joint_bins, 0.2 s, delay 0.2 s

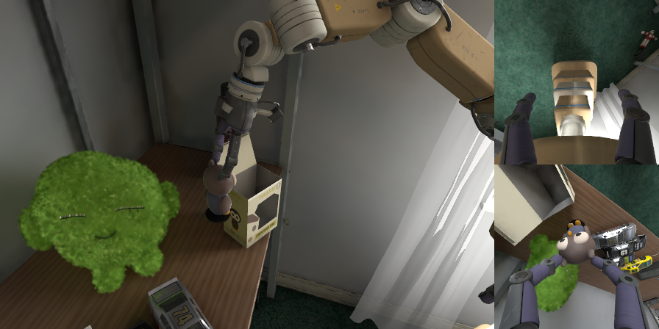R joints -42 147 23 60 -55 42 38, 536 -505 1030, 31 -5 -95, 21 98 1, 44, tips 0 -30 146, 0 30 146. L joints 124 -15 -90 90 -82 31 -73, 282 -32 976, 0 0 -100, 0 -100 0, 126, tips 0 75 146, 0 -74 147. Torso joints 425. Camera 729 -17 1394, -38 -73 -57, -89 45 2

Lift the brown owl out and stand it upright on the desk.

111 129 132 126 140 123 131 59 128 128 128 128 128 128 128 128 128 128 128 128 128 255 128 128 128 128 128 128 128
